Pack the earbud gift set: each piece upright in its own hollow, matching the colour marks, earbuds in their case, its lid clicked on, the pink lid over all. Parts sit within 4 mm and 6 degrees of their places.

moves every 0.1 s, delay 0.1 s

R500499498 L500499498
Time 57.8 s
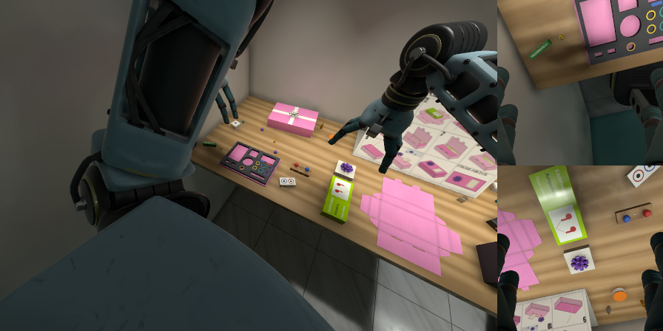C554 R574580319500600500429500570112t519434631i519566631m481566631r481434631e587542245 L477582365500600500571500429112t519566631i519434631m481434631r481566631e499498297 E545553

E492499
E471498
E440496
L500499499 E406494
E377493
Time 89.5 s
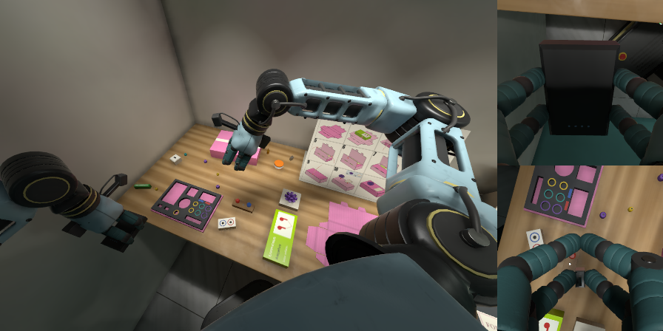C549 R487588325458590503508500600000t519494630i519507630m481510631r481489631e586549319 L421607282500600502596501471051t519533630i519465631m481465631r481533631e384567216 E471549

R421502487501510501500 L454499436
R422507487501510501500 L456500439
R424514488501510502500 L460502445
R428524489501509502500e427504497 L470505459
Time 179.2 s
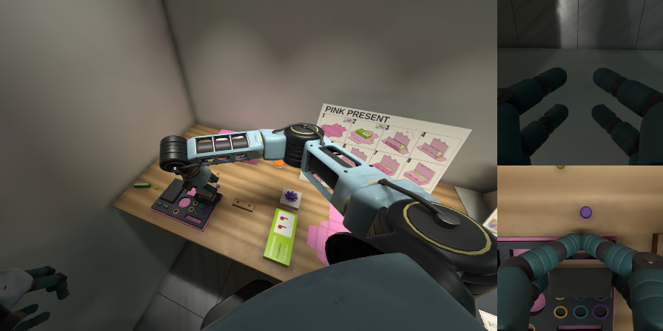C549 R466622330510596528594500465000t519495630i519508630m481535631r481465631e536570324 L397614249500600500466500406020t519518630i519481631m481481631r481519631e388553173 E471549

R501500500500500500500
hold
hold
hold
hold
R501499500
hold
hold
Ri500496499
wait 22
R502501500
R502503501
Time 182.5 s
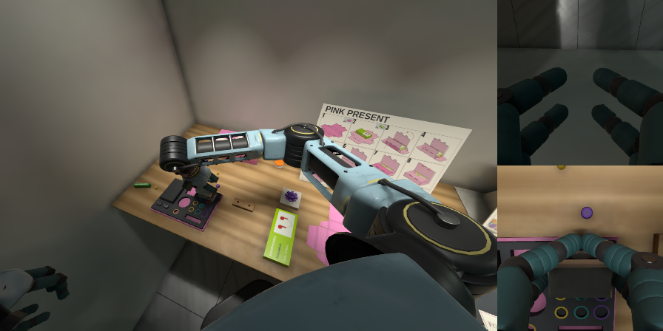C549 R466622330510596528594500465000t519494630i519508631m481535631r481465631e536570324 L397614249500600500466500406020t519518630i519481631m481481631r481519631e388553173 E471549

R502504501
R502504500
R501507500
R501510499
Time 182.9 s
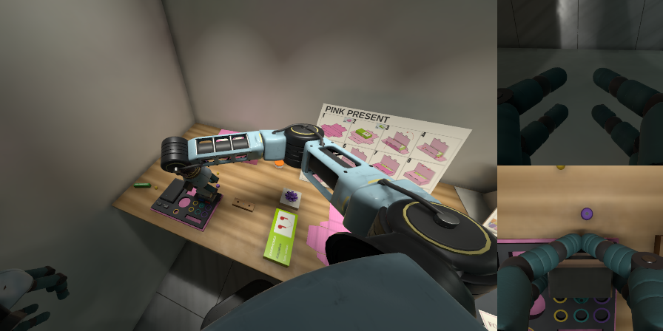C549 R466624330510596528594500465000t519494630i519508631m481535631r481465631e536571324 L397614249500600500466500406020t519518630i519481631m481481631r481519631e388553173 E471549

R501511500
R501510499
Ri500497498
hold
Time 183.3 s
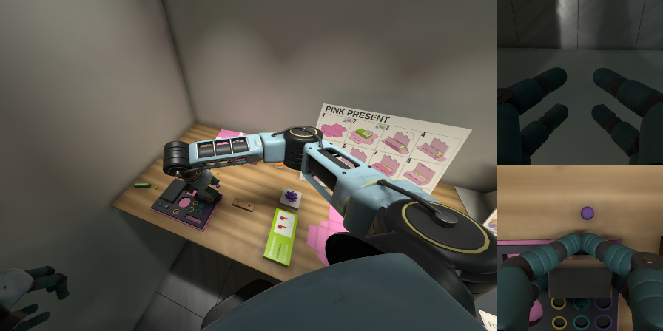C549 R466627330511596528594500465000t519494630i519508631m481535631r481465631e536572324 L397614249500600500466500406020t519518630i519481631m481481631r481519631e388553173 E471549

R502500500
hold
hold
R501500500
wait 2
R501502500
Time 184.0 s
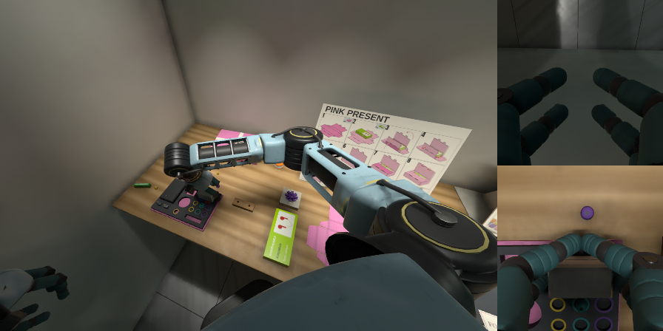C549 R466628331510596528594500465000t519495630i519508630m481535631r481465631e536572324 L397614249500600500466500406020t519518630i519481631m481481631r481519631e388553174 E471549

R501504500
R501506499i500496499
R501507499
hold
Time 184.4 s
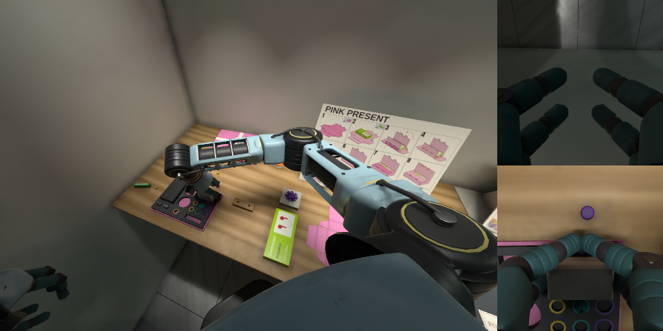C549 R466629331511596528594500465000t519495630i519508630m481535631r481465631e536573324 L397614249500600500466500406020t519518630i519481631m481481631r481519631e387553174 E471549

R501502500
R501498500
R501494500
R501491500
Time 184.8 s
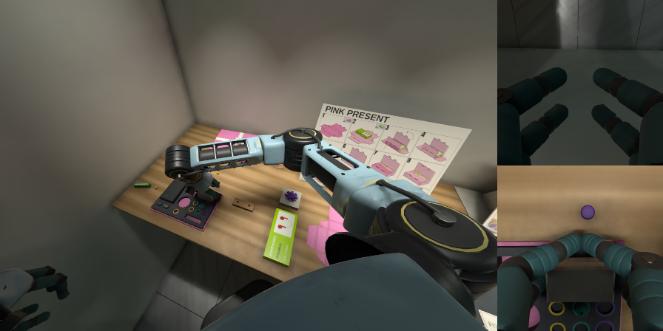C549 R466630331511596528594500465000t519495630i519508631m481535631r481465631e536573323 L397614249500600500466500406020t519518630i519481631m481481631r481519631e388553174 E471549

R501489499
hold
hold
hold
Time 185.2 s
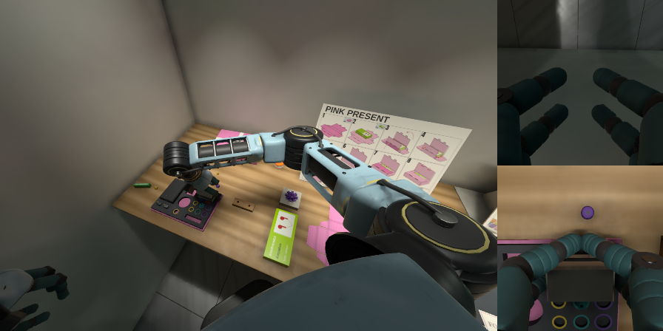C549 R466627330510596528594500465000t519495630i519508631m481535631r481465631e536572324 L397614249500600500466500406020t519518630i519481631m481481631r481519631e388553173 E471549

hold
R502499500
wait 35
Rt500501499
hold
hold
hold
hold
hold
hold
hold
hold
hold
R501503500
R500505499
R500507499
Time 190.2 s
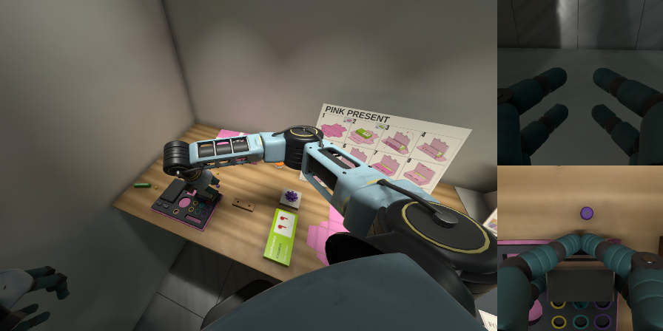C549 R466627330510596528594500465000t519494630i519507630m481535631r481465631e536572324 L397614249500600500466500406020t519518630i519481631m481481631r481519631e388553173 E471549

R501507499
R501506500
R501504500
Rt500502500
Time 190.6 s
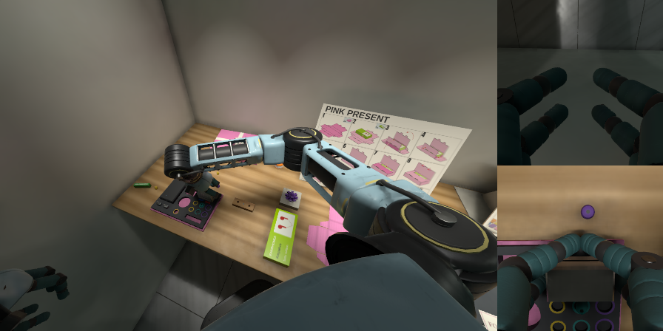C549 R466629330511596528594500465000t519494630i519507630m481535631r481465631e536573323 L397614249500600500466500406020t519518630i519481631m481481631r481519631e388553173 E471549

hold
Rt500503499
hold
hold
Rt500502499
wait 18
Rt500501499
Ri500497498
hold
Rt500499500i500500499
Rt500486502i500513502m500499500r500501500
Rt500472502i500529502m500503500r500497500
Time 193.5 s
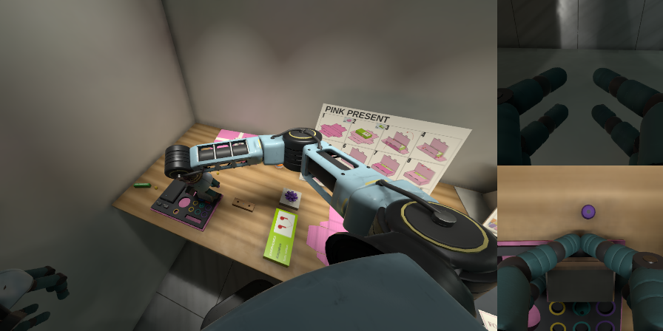C549 R466630330510596528594500465000t519493630i519508630m481536631r481465631e536573323 L397614249500600500466500406020t519518630i519481631m481481631r481519631e388553174 E471549

Rt500468500i500533501m500505500r500495500
Rt500477499m500505500r500495500
Ri500513499m500503500
Rt500497500i500505499
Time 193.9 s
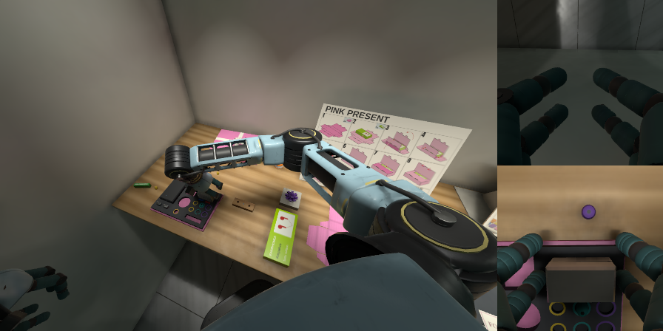C549 R466630330510596528594500465063t519460631i519539632m481540631r481460631e536573323 L397614249500600500466500406020t519518630i519481631m481481631r481519631e388553173 E471549

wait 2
Ri500499500
R502498500t500501500
R502495500
R502489499
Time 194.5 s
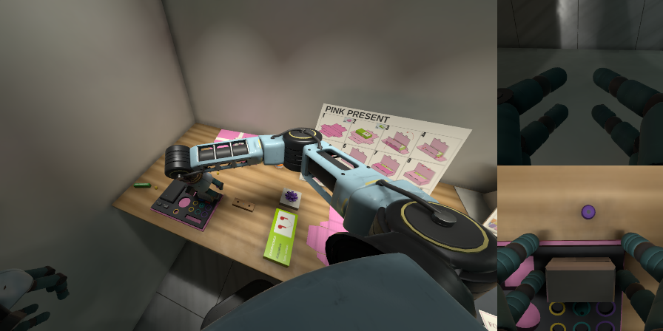C549 R466630330510596528594500465066t519459631i519541631m481540631r481459631e536573323 L397614249500600500466500406020t519518630i519481631m481481631r481519631e388553173 E471549

R501481499
R501477499499495500500
R501480500497484501500
R502486499495473501500
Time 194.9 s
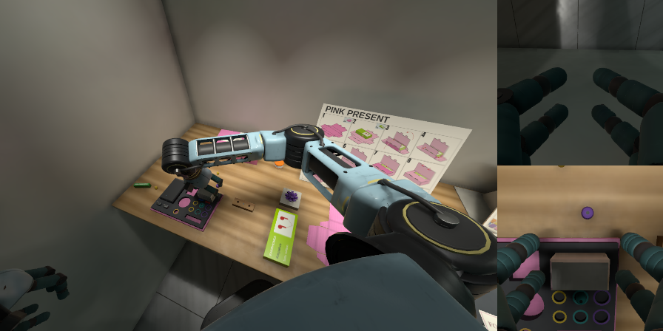C549 R466624330509596528595500468065t519459631i519541631m481540631r481459631e537571324 L397614249500600500466500406020t519518630i519481631m481481631r481519631e388553173 E471549

R502491499494466501500
R502494498493463500500
R501496498493462500500
R501497498493463499500
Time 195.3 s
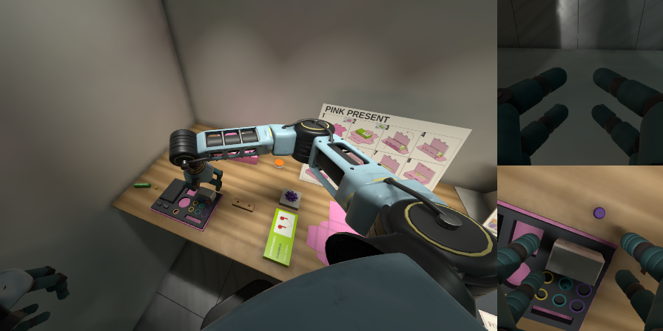C549 R466621330499598522600499507065t519459631i519541631m481540631r481459631e542568326 L397614249500600500466500406020t519518630i519481631m481481631r481519631e387553173 E471549

R500498497493463498500
R500498496493463497500
R500499497493463497500
R500499497494463496500
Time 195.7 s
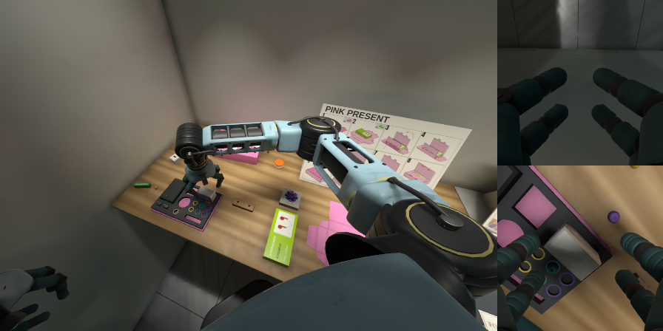C549 R465620328494599512587499550065t519459631i519541631m481540631r481459631e545567326 L397614249500600500466500406020t519518630i519481631m481481631r481519631e388553173 E471549

R499501497494463496500
R499501496495464495500
R499503496496466495500
R499503497497472496500
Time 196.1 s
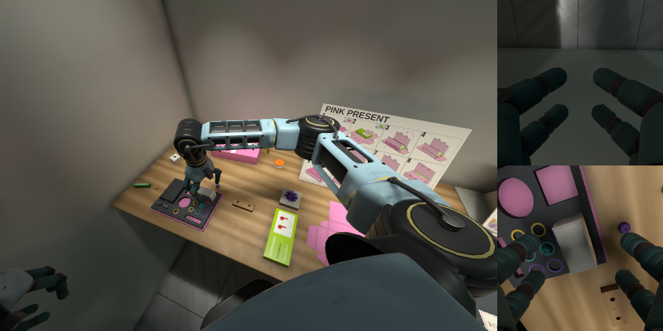C549 R465620327496600503557500582065t519459631i519541631m481540631r481459631e544566326 L397614249500600500466500406020t519518630i519481631m481481631r481519631e388553173 E471549

R500503498498479497500
R501501499499487498500
hold
hold
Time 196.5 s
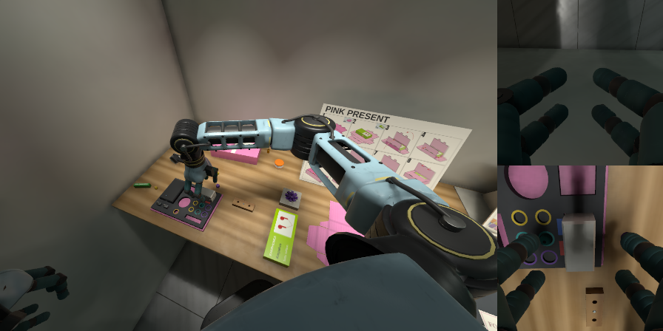C549 R464621327500600500537500593065t519459631i519541631m481540631r481459631e541566326 L397614249500600500466500406020t519518630i519481631m481481631r481519631e388553173 E471549

R501500500
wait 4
R503499499
hold
hold
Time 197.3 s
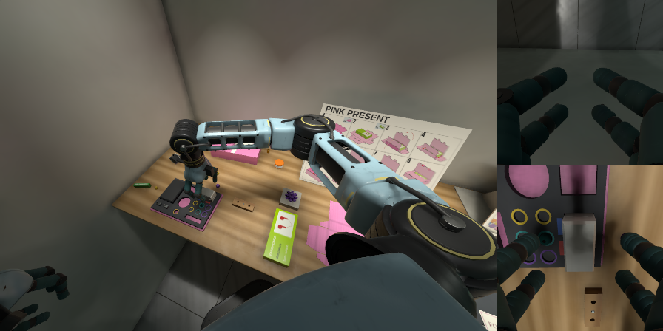C549 R464622327500600500535500594065t519459631i519541631m481540631r481459631e541566326 L397614249500600500466500406020t519518630i519481631m481481631r481519631e388553173 E471549

hold
R501500500
hold
Rt500504500i500495500m500495500r500505500
R501501500t500502500i500497500m500497500r500503500
R500502500t500511499i500482498m500482498r500518498
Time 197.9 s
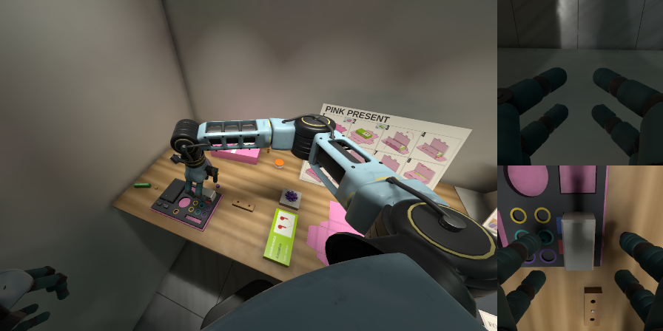C549 R465622327500600500535500594062t519461631i519539631m481539631r481461631e541566326 L397614249500600500466500406020t519518630i519481631m481481631r481519631e388553173 E471549

R500506500t500505500i500495500m500495500r500505500
R500510499t500505500i500495500m500495500r500505500
R500513499t500507499i500491499m500491499r500509499
R501514499t500517496i500475493m500475493r500525493
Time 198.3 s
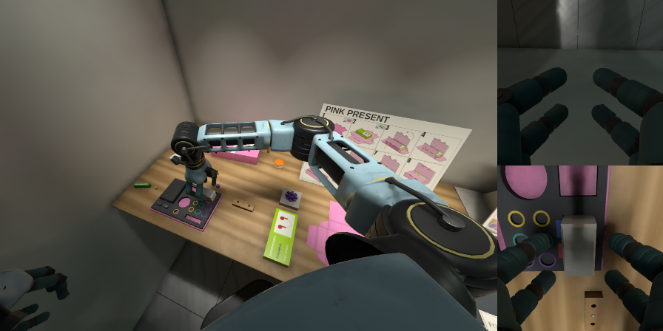C549 R464624327500600500535500594046t519468631i519531631m481530631r481470631e541566326 L397614249500600500466500406020t519518630i519481631m481481631r481519631e388553173 E471549

R501512500t500505499i500494499m500494499r500506499
R501508500t500496501i500508501m500508501r500492501
R501506500t500491502i500515503m500514503r500486503
Ri500512502m500513502r500488502
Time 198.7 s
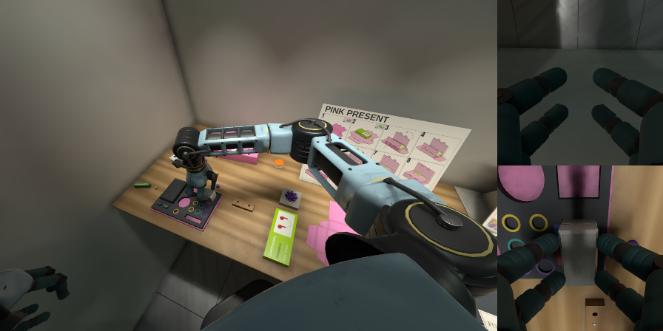C549 R464628327500600500535500594034t519474630i519524630m481524630r481476630e540568326 L397614249500600500466500406020t519518630i519481631m481481631r481519631e387553174 E471549

Ri500504501m500505501r500495501
Rm500501500r500500501
Ri500499500m500498500r500502500
Rt500505500i500495500m500495500r500505500
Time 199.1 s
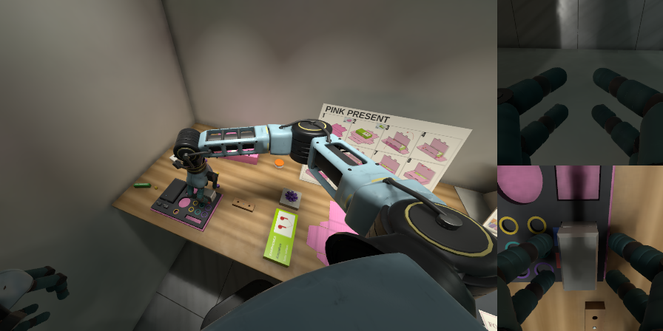C549 R464628327500600500535500594045t519470631i519531631m481531631r481469631e541568325 L397614249500600500466500406020t519518630i519481631m481481631r481519631e388553173 E471549

R501500499i500495500m500495500r500506500
R501501499t500505500i500495500m500495500
Rt500505500i500495500m500495500r500505500
Rt500505500i500495500m500495500r500506500
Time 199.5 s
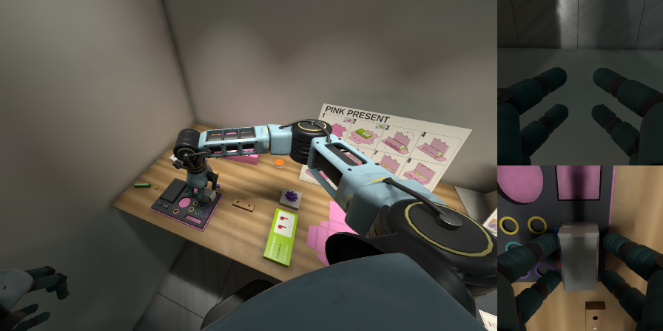C549 R464629327500600500535500594035t519475631i519526631m481526631r481475631e541568325 L397614249500600500466500406020t519518630i519481631m481481631r481519631e388553173 E471549

Rt500505500i500495500m500495500
Rt500499500i500495500m500498500r500505500
Rt500505499i500492498m500492498r500508498
Rt500516494i500476490m500475490r500524490
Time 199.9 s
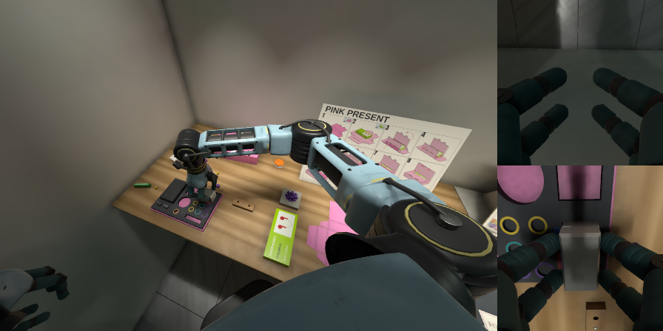C549 R464629327500600500535500594030t519477631i519523632m481524631r481478632e541569326 L397614249500600500466500406020t519518630i519481631m481481631r481519631e388553173 E471549

Rt500527488i500463480m500462480r500538479
Rt500529485i500459475m500459475r500541474
Rt500528486
Rr500540475
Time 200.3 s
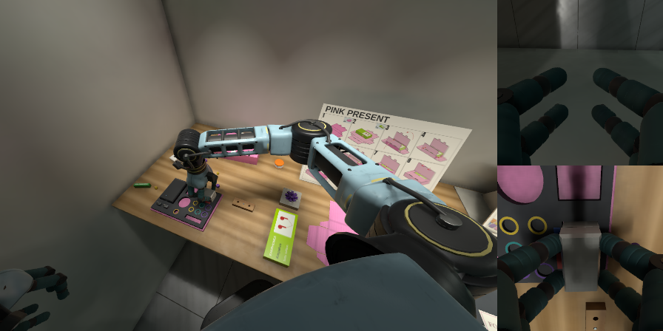C549 R464629327500600500535500594025t519480630i519521631m481522631r481480631e541569325 L397614249500600500466500406020t519518630i519481631m481481631r481519631e388553173 E471549

hold
Rm500459475
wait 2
R501502500
R501505500
R501507500
R502508500
R502508500
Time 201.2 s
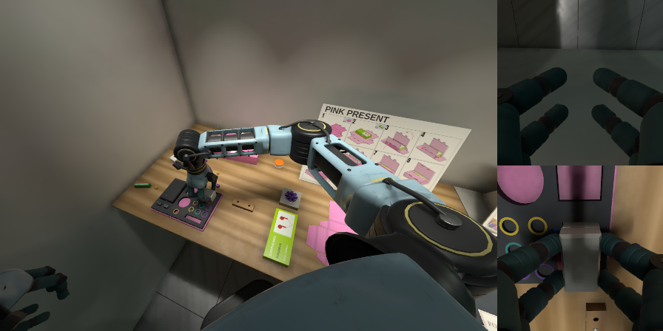C549 R464629327500600500535500594025t519480630i519521631m481521631r481480631e540569326 L397614249500600500466500406020t519518630i519481631m481481631r481519631e387553174 E471549

hold
R502504500
R502501500
R502497500
R502495500
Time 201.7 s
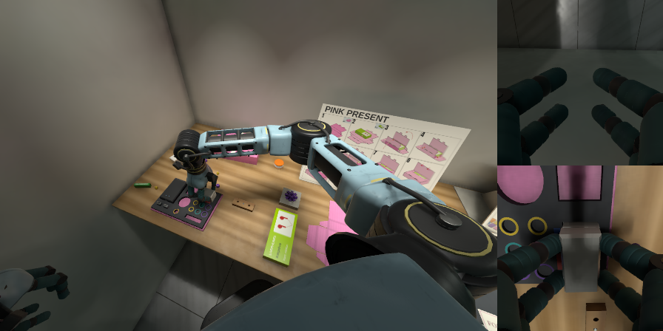C549 R464629327500600501535499594025t519480630i519521631m481521631r481480631e540569326 L397614249500600500466500406020t519518630i519481631m481481631r481519631e387553174 E471549

R501494500
hold
hold
hold
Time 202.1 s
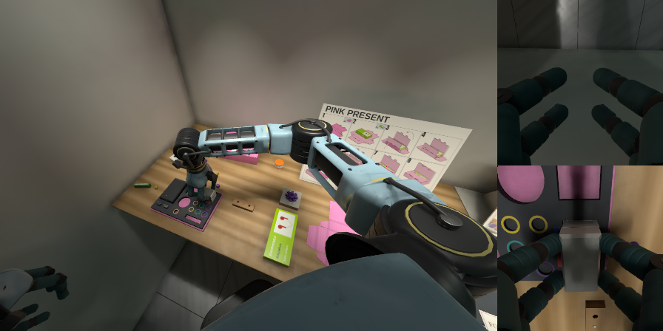C549 R464628327500600500535500594025t519480630i519521631m481521631r481480631e541568326 L397614249500600500466500406020t519518630i519481631m481481631r481519631e388553173 E471549

hold
R502502499
R502504499
R502505500
R501504500
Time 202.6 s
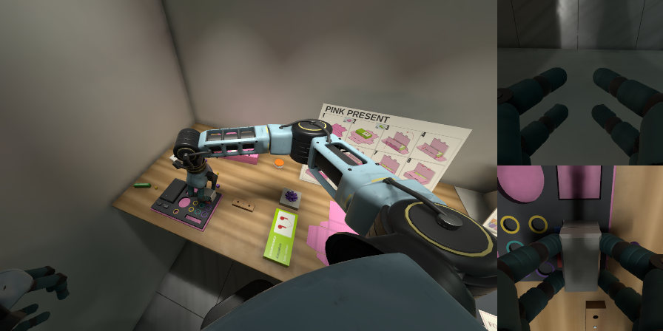C549 R464628327500600500535500594025t519480630i519521631m481521631r481480631e541568325 L397614249500600500466500406020t519518630i519481631m481481631r481519631e388553173 E471549

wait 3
Rt500514495i500477491m500477491r500522491
Rt500501500i500501500m500501500r500501500
Rt500498500i500502500m500502500r500498500
Rt500497500i500504500m500503500r500497500
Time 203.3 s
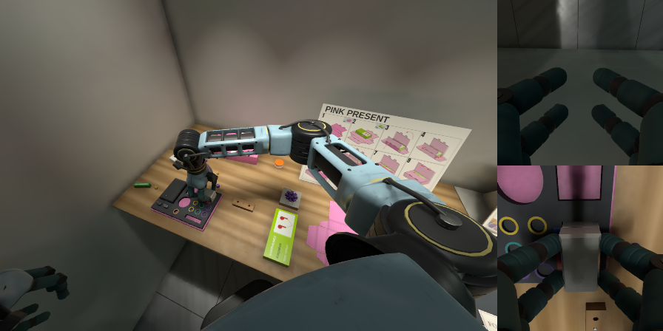C549 R464629327500600500535500594027t519479630i519522631m481522631r481479631e540569326 L397614249500600500466500406020t519518630i519481631m481481631r481519631e387553174 E471549

Ri500502500m500502500
hold
R501497499
R501492499
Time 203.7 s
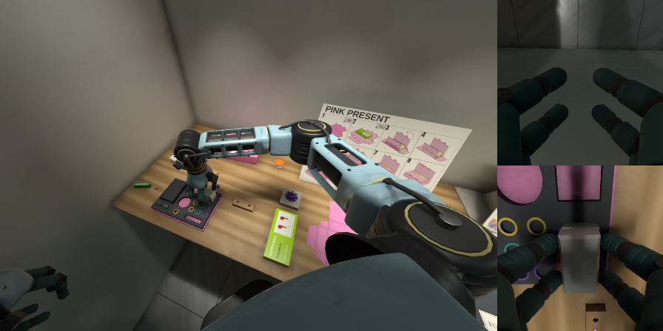C549 R464629327500600500535500594033t519476630i519525631m481525631r481476631e541569325 L397614249500600500466500406020t519518630i519481631m481481631r481519631e388553173 E471549

R501480499
R501463500t500499500i500501500r500498500
R501455500
R502458500t500498501m500501500r500498500
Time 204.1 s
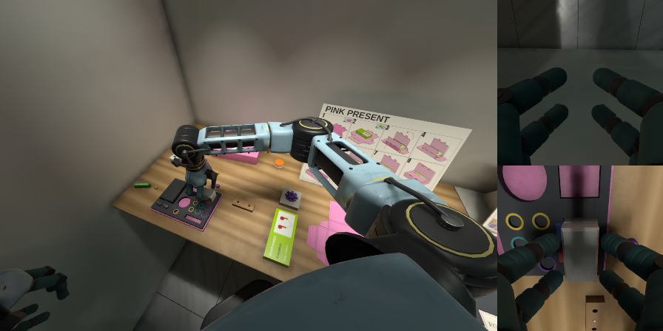C549 R464624326500600500535500594033t519476630i519525631m481525631r481476631e541566326 L397614249500600500466500406020t519518630i519481631m481481631r481519631e388553173 E471549

R502471499i500501500
R501484499
hold
hold
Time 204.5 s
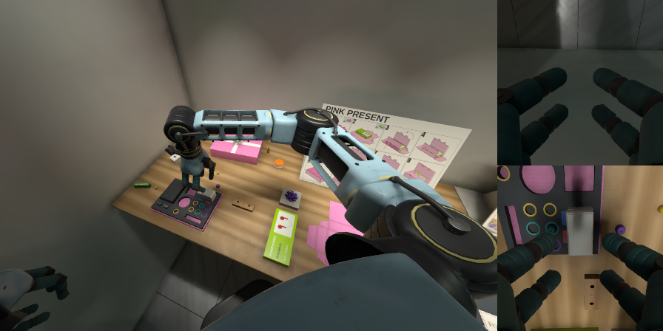C549 R464612327500600500535500594036t519474631i519526631m481526631r481474631e541562327 L397614249500600500466500406020t519518630i519481631m481481631r481519631e388553173 E471549

hold
hold
B500500498
B501499490
B501497479
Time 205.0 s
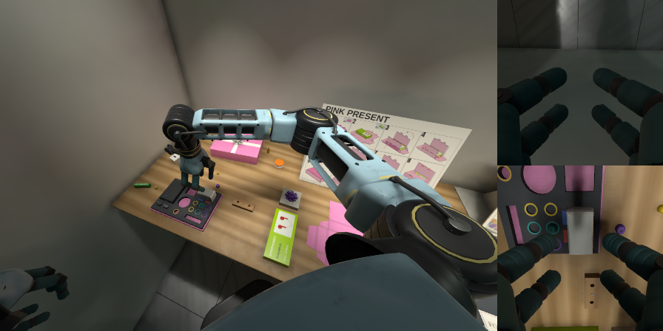C549 R464612326500600500535500594036t519474631i519526631m481526631r481474631e541561327 L397614249500600500466500406020t519518630i519481631m481481631r481519631e388553174 E471549

R502500501 B502495468
B503493457
B504492447
B504491439
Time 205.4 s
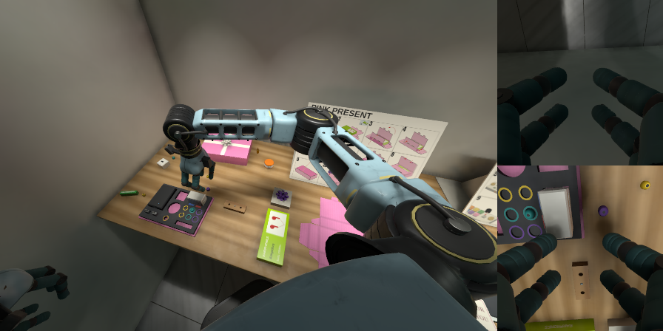C549 R464612327500600500535500594036t519474631i519526631m481526631r481474631e541562327 L397614249500600500466500406020t519518630i519481631m481481631r481519631e388553174 E471549

B504490432
B505489425
B505488421
B505487418
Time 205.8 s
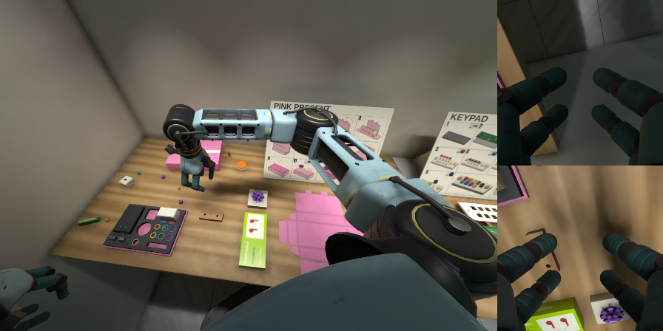C549 R464612327500600500535500594036t519474631i519526631m481526631r481474631e541562327 L397614249500600500466500406020t519518630i519481631m481481631r481519631e388553174 E471549

B505487417
B505487417
B505488419
B505489422
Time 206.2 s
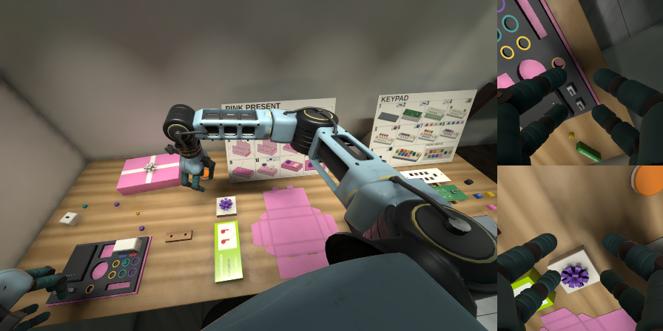C549 R464612326500600500535500594036t519474631i519526631m481526631r481474631e541561326 L397614249500600499466500406020t519518630i519481631m481481631r481519631e388553173 E471549

B505489428
B504490435
B503491443
B503493451
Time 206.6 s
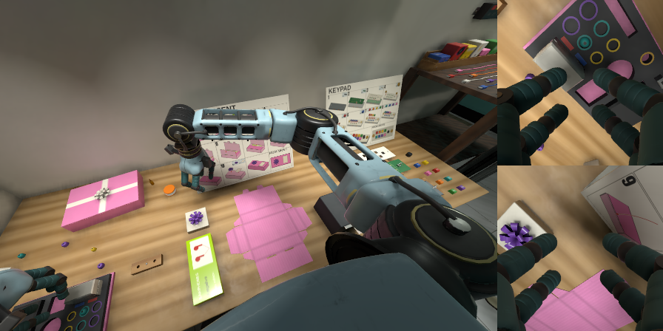C549 R464612326500600500535500594036t519474631i519526631m481526631r481474631e541561326 L397614249500600499466500406020t519518630i519481631m481481631r481519631e388553173 E471549

B503494461
B502496473
B501498484
hold
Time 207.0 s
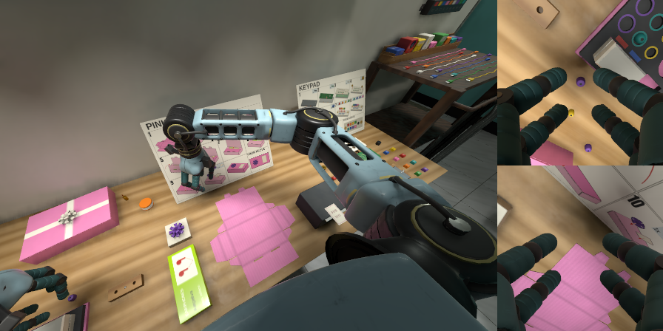C549 R464612326500600500535500594036t519474631i519526631m481526631r481474631e540561326 L397614249500600499466499406020t519518630i519481631m481481631r481519631e387553173 E471549

hold
hold
hold
hold
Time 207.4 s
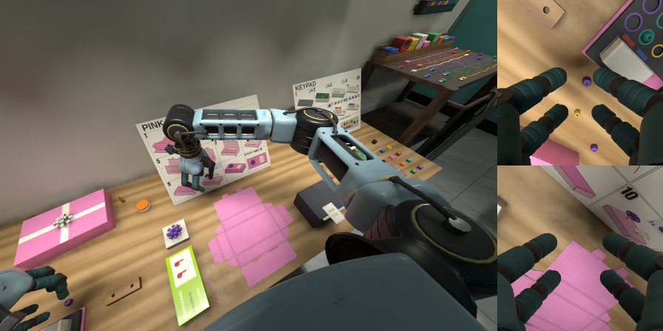C549 R464612327500600500535500594036t519474631i519526631m481526631r481474631e541561327 L397614249500600500466500406020t519518630i519481631m481481631r481519631e388553173 E471549

E501500
E511500
E532499
E562498
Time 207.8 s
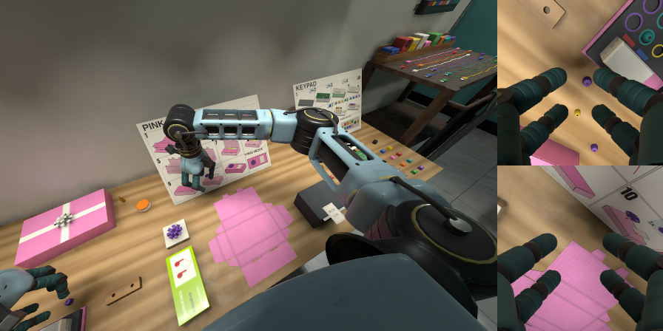C549 R465612327500600500536500593036t519474631i519526631m481526631r481474631e541561326 L397614250500600500465500406020t519518630i519481631m481481631r481519631e387553174 E472549

E594497
E622496
E645495
E659495
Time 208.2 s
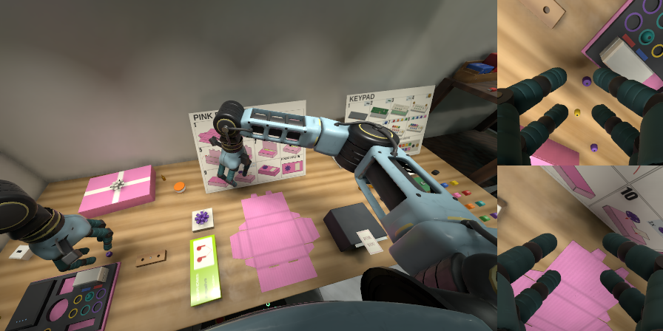C548 R499612334500600500564500577036t519474631i519526631m481526631r481474631e571562309 L410614282500600499437500422020t519518630i519481631m481481631r481519631e376553214 E490548

E665495
E662495
E650496
E629496
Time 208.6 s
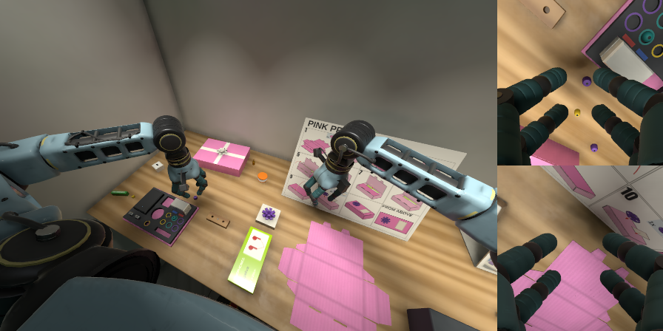C547 R566613313500600500598500520036t519474631i519526631m481526631r481474631e608562249 L465615328500600500402500479020t519518630i519481631m481481631r481519631e396553296 E529547

E601497
E568498
hold
hold
